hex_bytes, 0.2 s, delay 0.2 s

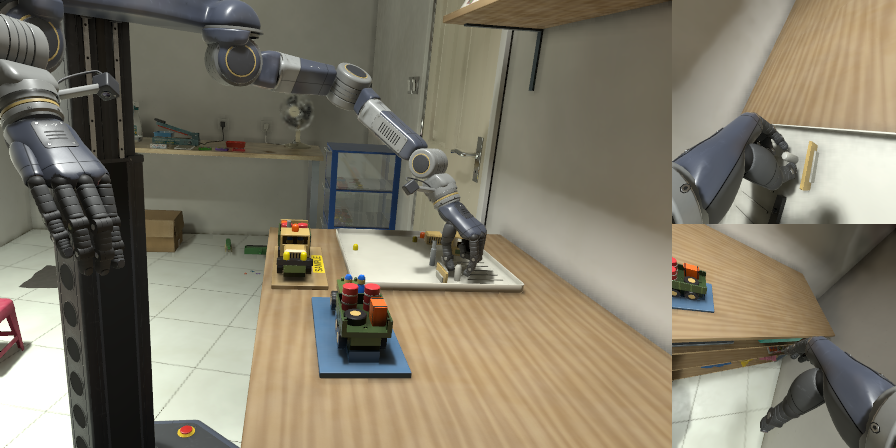R -270 184 520, 0 100 0, 80 0 -60, 96, tips 15 -12 123, 21 106 124, 4 106 125, -13 107 122, -28 104 102. L 285 354 989, 1 100 0, -72 1 69, 12, tips 16 -28 124, 15 -66 125, 6 -44 74, -10 -40 66, -21 -39 60. Base. Camera 387, 2 27 96, 100 -6 0

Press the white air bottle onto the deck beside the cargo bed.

800800800800800800000800800800800800800800800800800800800800800800800800800800800800F1E7FF7EE800801827801800800800800800800800800800800800800
